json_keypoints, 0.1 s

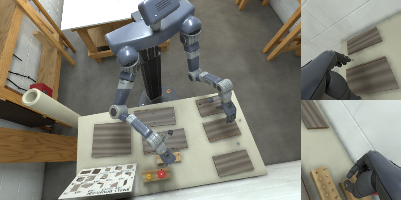R 629 -252 962, 2 1 -100, 97 23 2, 0, tips 16 35 122, 17 54 123, 6 43 74, -10 40 65, -21 39 59. L 569 190 1001, 0 0 -100, -100 0 0, 96, tips 15 12 123, 21 -106 124, 4 -106 125, -13 -107 122, -28 -104 102. Base. Camera 664 -317 2031, -38 12 -91, 47 88 -8
{"right": {"points": [627.0, -253.7, 1082.4, 619.7, -254.5, 962.2, 639.2, -250.0, 962.6], "thumb": [15.7, 35.3, 122.5], "index": [16.7, 53.7, 123.0], "middle": [6.4, 43.5, 73.9], "ring": [-10.0, 40.2, 65.3], "little": [-21.0, 39.2, 59.1]}, "left": {"points": [569.1, 189.4, 1120.7, 510.9, 189.5, 1000.8, 626.9, 189.5, 1000.6], "thumb": [15.0, 12.0, 123.1], "index": [21.1, -105.7, 124.2], "middle": [4.0, -106.2, 125.3], "ring": [-12.6, -106.9, 121.5], "little": [-28.2, -104.4, 102.2]}, "base": [0.0, 0.0, 0.000]}

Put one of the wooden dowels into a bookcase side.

{"right": {"points": [623.0, -248.3, 1045.4, 613.1, -251.7, 925.2, 636.7, -242.1, 925.7], "thumb": [14.8, 30.5, 124.6], "index": [15.3, 62.4, 125.6], "middle": [6.4, 43.5, 74.3], "ring": [-10.0, 40.4, 66.2], "little": [-21.1, 39.3, 59.8]}, "left": {"points": [569.1, 189.5, 1120.2, 511.0, 189.5, 1000.3, 627.0, 189.6, 1000.1]}}
